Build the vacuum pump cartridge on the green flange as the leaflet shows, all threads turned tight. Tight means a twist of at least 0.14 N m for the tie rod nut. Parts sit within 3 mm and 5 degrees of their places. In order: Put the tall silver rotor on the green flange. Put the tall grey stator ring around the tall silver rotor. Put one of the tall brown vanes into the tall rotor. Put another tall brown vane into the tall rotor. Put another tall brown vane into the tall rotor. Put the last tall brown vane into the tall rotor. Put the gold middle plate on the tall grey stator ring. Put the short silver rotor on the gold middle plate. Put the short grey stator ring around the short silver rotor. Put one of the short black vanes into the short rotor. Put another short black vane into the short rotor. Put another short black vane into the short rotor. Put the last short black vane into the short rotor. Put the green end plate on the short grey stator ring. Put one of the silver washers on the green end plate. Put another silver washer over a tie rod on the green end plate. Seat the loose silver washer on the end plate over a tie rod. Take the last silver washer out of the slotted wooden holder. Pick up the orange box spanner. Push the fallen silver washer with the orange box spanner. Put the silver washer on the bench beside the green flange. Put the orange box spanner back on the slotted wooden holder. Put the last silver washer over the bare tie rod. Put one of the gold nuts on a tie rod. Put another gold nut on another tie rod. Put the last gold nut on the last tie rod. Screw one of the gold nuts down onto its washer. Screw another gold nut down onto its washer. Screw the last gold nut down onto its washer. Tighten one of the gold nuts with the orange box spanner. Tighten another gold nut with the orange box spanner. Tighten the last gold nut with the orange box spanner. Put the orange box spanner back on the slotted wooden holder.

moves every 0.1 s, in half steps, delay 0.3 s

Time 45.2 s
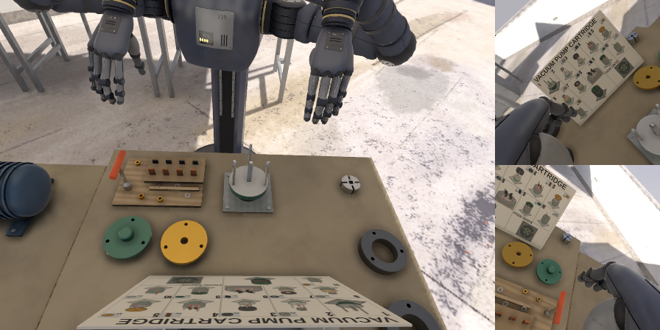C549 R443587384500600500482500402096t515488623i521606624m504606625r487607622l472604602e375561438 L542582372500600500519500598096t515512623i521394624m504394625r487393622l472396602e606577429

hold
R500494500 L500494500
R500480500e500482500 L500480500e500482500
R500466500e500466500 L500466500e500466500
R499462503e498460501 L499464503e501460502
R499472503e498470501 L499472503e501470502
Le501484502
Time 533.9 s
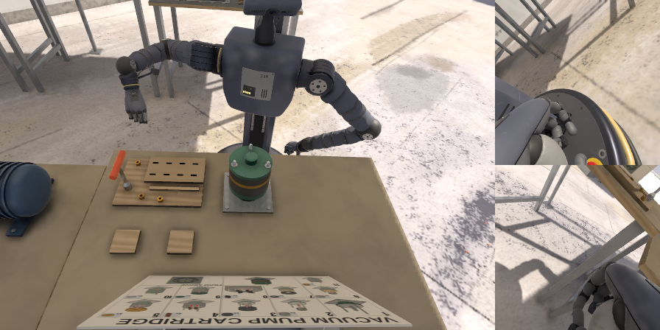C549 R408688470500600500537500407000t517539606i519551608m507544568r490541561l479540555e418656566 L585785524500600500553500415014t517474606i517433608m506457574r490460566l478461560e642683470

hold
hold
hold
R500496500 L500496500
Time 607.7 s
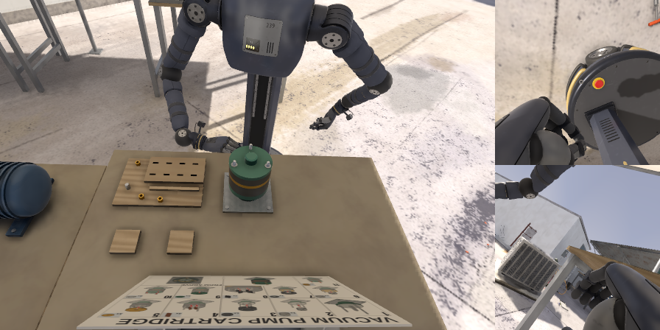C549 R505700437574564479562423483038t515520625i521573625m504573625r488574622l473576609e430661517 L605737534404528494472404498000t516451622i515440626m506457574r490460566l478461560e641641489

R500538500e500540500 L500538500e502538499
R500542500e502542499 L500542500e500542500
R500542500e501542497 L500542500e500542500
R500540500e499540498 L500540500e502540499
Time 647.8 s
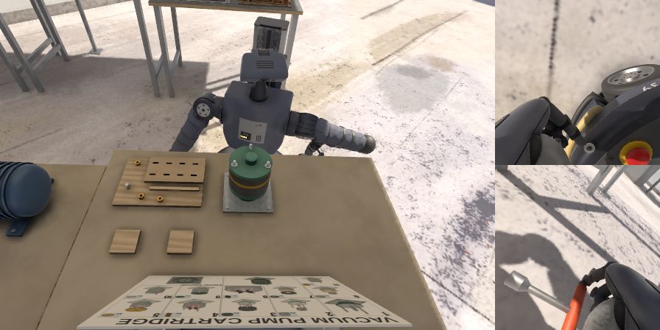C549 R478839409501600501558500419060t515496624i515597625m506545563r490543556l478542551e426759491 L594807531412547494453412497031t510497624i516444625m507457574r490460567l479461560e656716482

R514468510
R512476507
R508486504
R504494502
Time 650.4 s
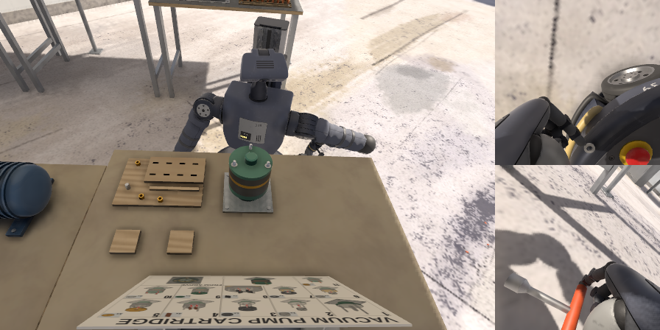C549 R481848411500600500558500419060t515496624i515597625m506545564r490543557l478542551e431762490 L594807531412547494453412497031t510497624i516444625m507457574r490460567l479461560e656716482

Rr500500501l501499501
Rt500506501
hold
hold
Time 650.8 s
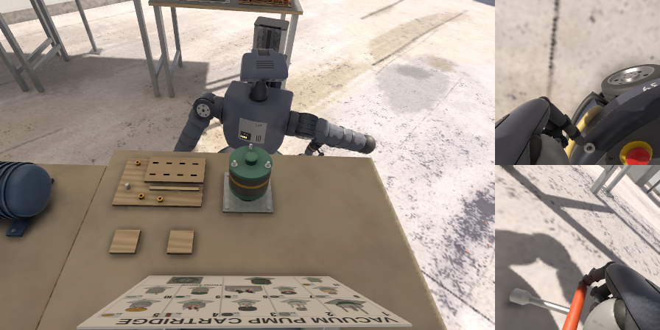C549 R481848411500600500558500419060t515496624i515597625m506544565r490542558l478541552e431762490 L594807531412547494453412497031t510497624i516444625m507457574r490460567l479461560e656716482

Ri500495501
Rt499506501m500500501r500500501l500500501
Rt499505501
Rm500500501
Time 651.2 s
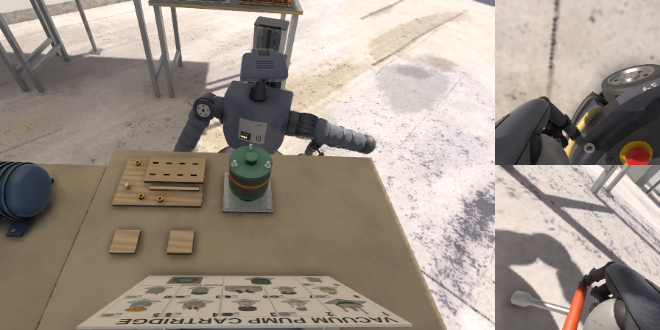C549 R480848411500600500558500419060t515496624i515597625m506544566r490542558l479540553e431762490 L594807531412547494453412497031t510497624i516444625m507457574r490460567l479461560e656716482

Rt500505501m500500501r500499501
Ri501495501l501500501
Rm500500501
Ri500496501
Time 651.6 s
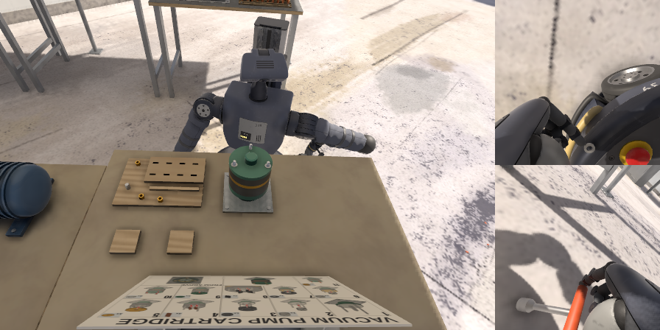C549 R480848411500600500558500419060t515496624i515597625m506544567r490542559l478540554e431762490 L594807531412547494453412497031t510497624i516444625m507457574r490460567l479461560e656716482

Rt501505501
hold
hold
Rt500508501i500491502
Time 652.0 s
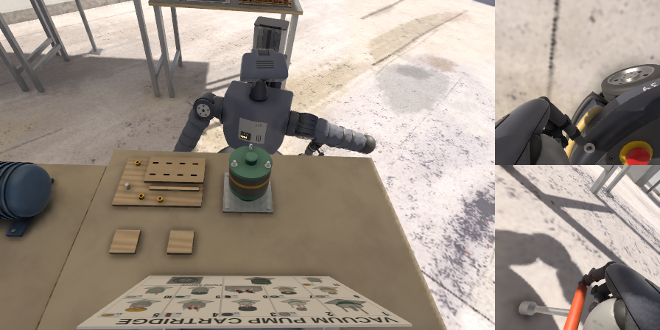C549 R480848411500600500558500419060t515496624i515598625m506544568r490541560l479540555e431762490 L594807531412547494453412497031t510497624i516444625m507457574r490460567l479461560e656716482

R500496500t500513501i500486502m500500499r500501499l500500499
R502480499t500515501i501484502m500500497r500501498l500501498
R501460497r500501497
R503440498499498498500t500516502m500500497l500501498
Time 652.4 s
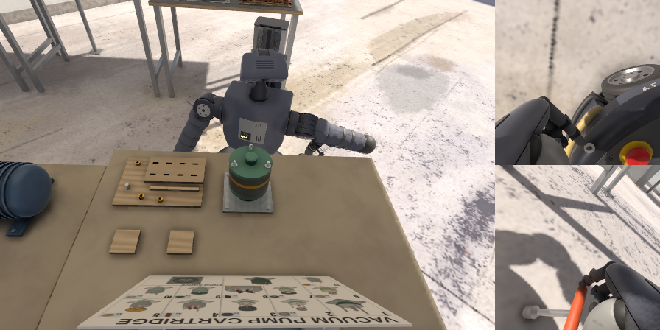C549 R481847411500600500558500419059t515497625i515597626m506544568r490541560l479540555e430762490 L594807531412547494453412497031t510497624i516444625m507457574r490460567l479461560e656716482

R506424498498494497500m500501498r499501498
R512410499497492495500l500500499
R516402502497490495500
R523400506496490493500
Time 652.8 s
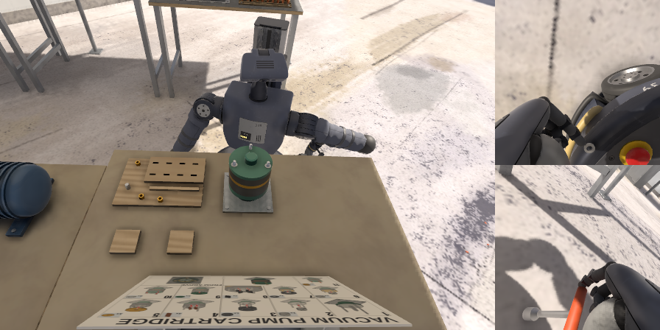C549 R481837410501600499559499420059t515496625i515596626m506544564r490542557l478542552e426760493 L594807531412547494453412497031t510497624i516444625m507457574r490460567l479461560e656716482

R530400509496488493500
R535404512494486492500
R543408517493484490500
R549414522493482490500
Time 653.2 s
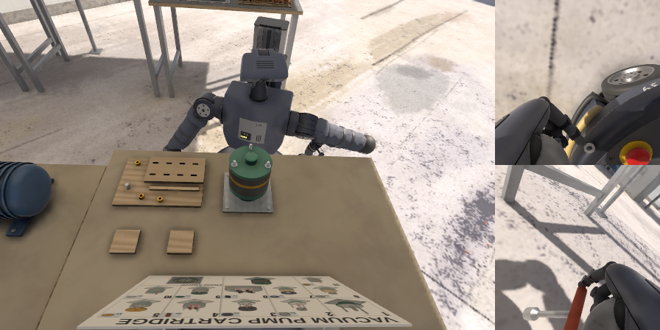C549 R486816411505600496565494424059t515496625i516596626m506545563r490543556l478542552e419755493 L594807531412547494453412497031t510497624i516444625m507457574r490460567l479461560e656716482

R553420529493482490500
R559426537492480488500
R564432541491478487500t502516501m500500499l500500499
R568442546493478486500
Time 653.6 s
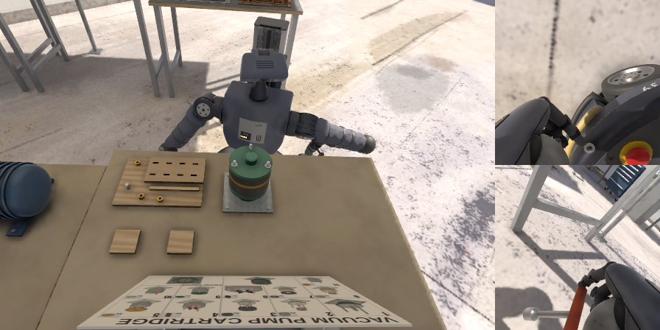C549 R496796415512599492573485434059t515496625i516596626m506545563r490543556l478542552e416753492 L594807531412547494453412497031t510497624i516444625m507457574r490460567l479461560e656716482

R569452552491478487500
R569462559490476485500
R570470564490474485500
R569476567490474485500
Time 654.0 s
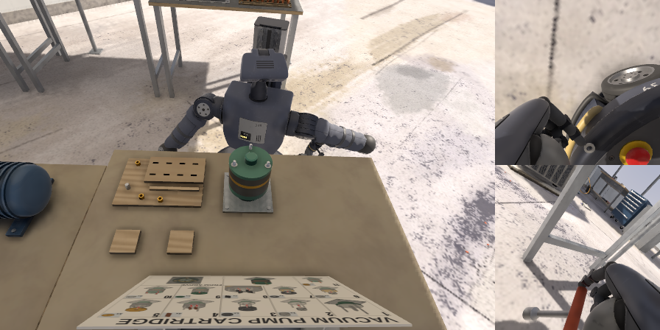C549 R512781426525596488582472450059t516497624i516596626m506545563r490543556l478542551e418754491 L594807531412547494453412497031t510497624i516444625m507457574r490460567l479461560e656716482

R568482572489474483500
R568488575489474483500
R566492576489472483500
R563494578489472483500
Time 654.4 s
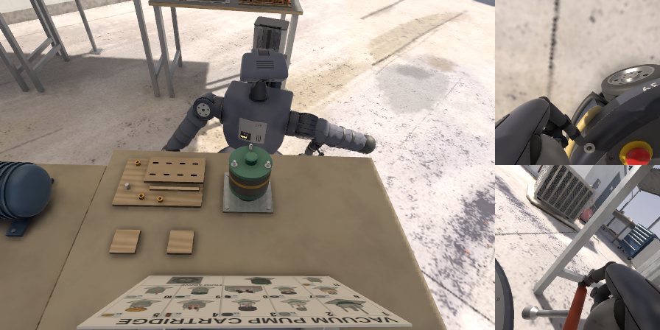C549 R528775441538591486586459469059t516497624i516596626m506545562r489543556l478542551e421757493 L594807531412547494453412497031t510497624i516444625m507457574r490460567l479461560e656716482

R559498580488470482500
R561498582488470482500t500516501
R558498582488468482500
R553500582488468482500
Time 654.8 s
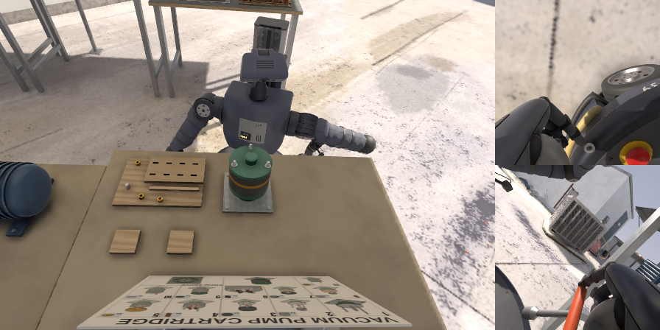C549 R541774456550586487585449489059t516497624i516596626m506545562r489543556l478542551e425760494 L594807531412547494453412497031t510497624i516444625m507457574r490460567l479461560e656716482

R549504580487468480500e517502464
R547506577487466480500e521498445
R543508570487466480500
R536510560489470483500
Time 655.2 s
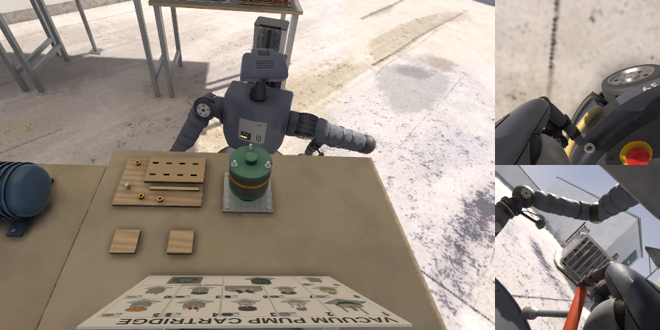C549 R554773475564576492577437514059t516496624i516596626m506545562r489543556l478542551e429761489 L594807531412547494453412497031t510497624i516444625m507457574r490460567l479461560e656716482

R529512550490474485500e535480409
R526514545488474486500e538492443
R526516542488472486500
R528514544489470483500
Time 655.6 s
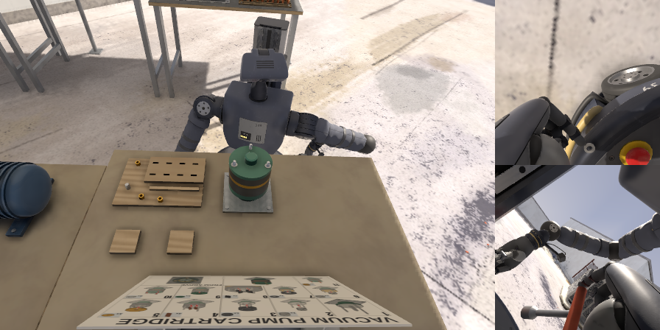C549 R564775490575566502561430537059t516496624i516596626m506545562r489543556l478542551e435758472 L594807531412547494453412497031t510497624i516444625m507457574r490460567l479461560e656716482

R528514541488470482500
R526518538487468480500t499516502
R522518533487468480500
R521518527486472483500
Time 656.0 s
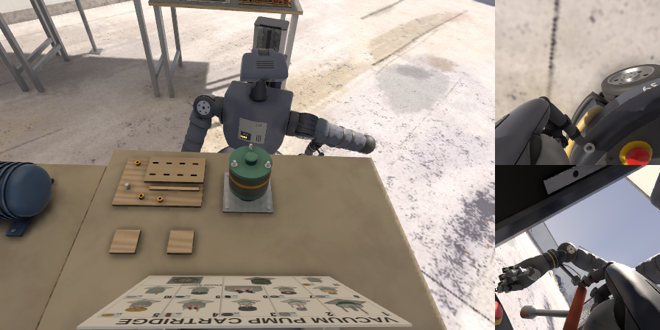C549 R570779501581557514540428557059t516496624i516596626m506545562r489543556l478542551e445764476 L594807531412547494453412497031t510497624i516444625m507457574r490460567l479461560e656716482

R520520525489478488500
R518522526494484492500
R517522525e526506506
R513522520
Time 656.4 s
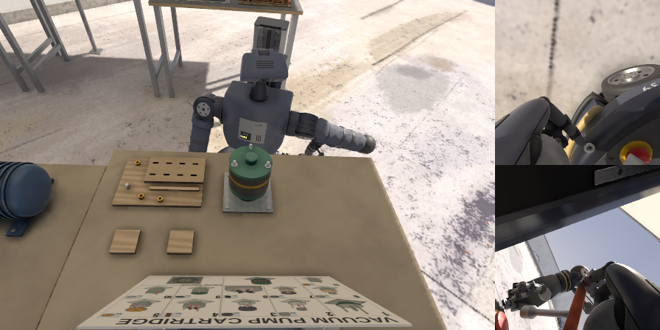C549 R575783508583548527518431570059t515496625i516596626m506545562r489543556l478542551e455768480 L594807531412547494453412497031t510497624i516444625m507457574r490460567l479461560e656716482

R505514511498500501500
hold
R500498500
hold
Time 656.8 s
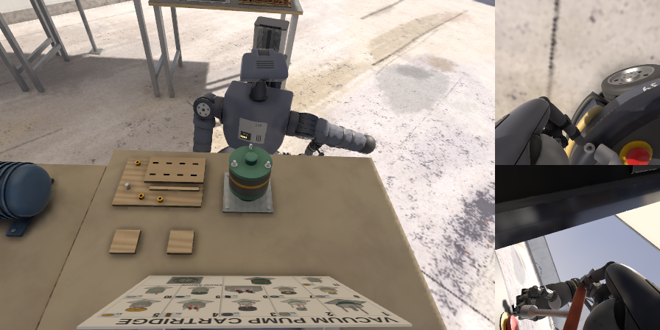C549 R578787513583547529514431571059t515496625i516596626m506545562r489543556l478542551e459769481 L594807531412547494453412497031t510497624i516444625m507457574r490460567l479461560e656716482

hold
R498500501
R495500506 L499500503
R492502510
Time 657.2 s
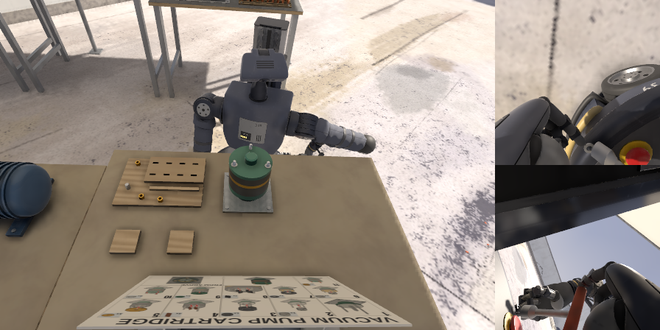C549 R578787513583548529514431571059t515496625i516596626m506545562r489543556l478542551e459769481 L594807531412547494453412497031t510497624i516444625m507457574r490460567l479461560e656716482

R495502511
R500502507
R502500503
R502500503
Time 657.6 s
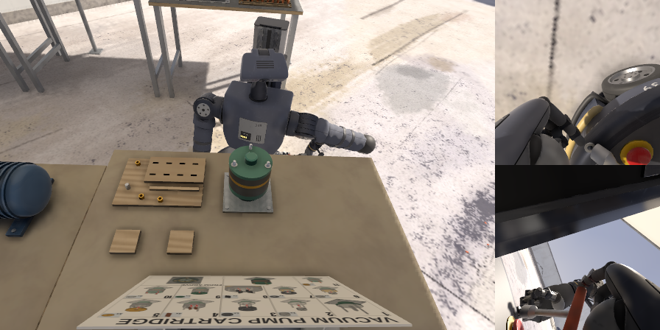C549 R577787514583548529515431571059t515496625i516596626m506545562r489543556l478542551e458769482 L594807532412547494453412497031t510497624i516444625m507457574r490460567l479461560e656716482

R502500503
R502500503
R503500505
hold
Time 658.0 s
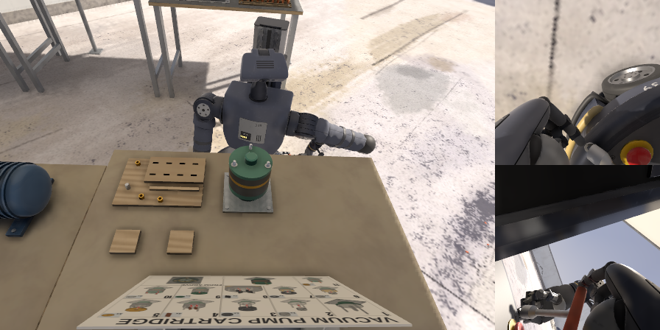C549 R578788515583548529514431571059t515496625i516596626m506545562r489543556l478542551e459769483 L594807532412547494453412497031t510497624i516444625m507457574r490460567l479461560e656716482

R504498502
R504498502
R501500502
hold
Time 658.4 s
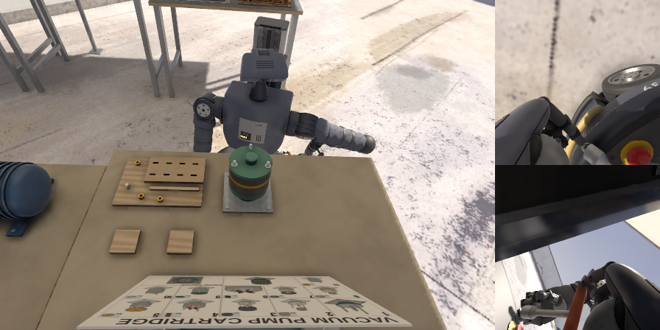C549 R579787516583548529514431571059t515496625i516596626m506545562r489543556l478542551e459769483 L594807532412547494453412497031t510497624i516444625m507457574r490460567l479461560e656716482

hold
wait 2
Rt501516501i500486501 L499500503
L498500504
R501500502
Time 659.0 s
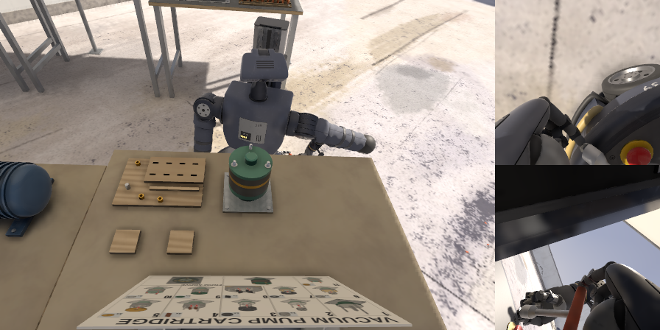C549 R579787516583548529514431571059t515497625i516596626m506545562r489543556l478542551e459769483 L594807532412547494453412497031t510497624i516444625m507457574r490460567l479461560e656716482

hold
R501500502
R501500502
hold
